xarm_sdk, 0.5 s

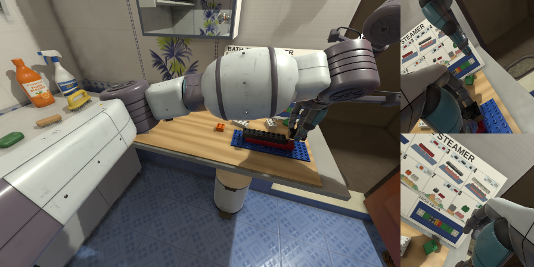R 853 -298 162, 0 0 -100, 99 -13 0, 58, tips 21 19 154, 34 97 154, 9 97 154. L 721 -210 87, 6 0 -100, -99 11 -6, 25, tips 22 -34 153, 33 -80 154, 9 -80 154. Base. Head 11 38. Camera 263 17 390, 77 16 -61, 20 -98 0
right.set_servo_cartesian([852.6, -297.9, 161.8, -179.8, 0.3, 82.5])
right.set_gripper_position(414)
right.move_thumb(21.5, 18.8, 153.6)
right.move_index(33.8, 97.3, 154.4)
right.move_middle(8.6, 97.0, 154.3)
left.set_servo_cartesian([721.3, -210.0, 87.3, -176.8, 0.6, -96.1])
left.set_gripper_position(180)
left.move_thumb(22.3, -34.1, 152.7)
left.move_index(33.2, -79.6, 154.4)
left.move_middle(8.5, -79.7, 153.8)
base.move(0.0, 0.0, 0.0)
head.move(11.3, 37.8)

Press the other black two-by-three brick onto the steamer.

right.set_servo_cartesian([852.7, -297.9, 161.7, -179.8, 0.3, 82.5])
right.set_gripper_position(417)
right.move_thumb(21.6, 18.8, 153.7)
right.move_index(33.7, 97.4, 154.4)
right.move_middle(8.6, 97.2, 154.4)
left.set_servo_cartesian([721.9, -208.7, 70.8, -177.6, -0.2, -97.1])
left.set_gripper_position(76)
left.move_thumb(26.6, -67.2, 140.6)
left.move_index(30.9, -61.5, 148.4)
left.move_middle(7.8, -64.2, 147.7)
base.move(0.1, 0.1, 0.0)
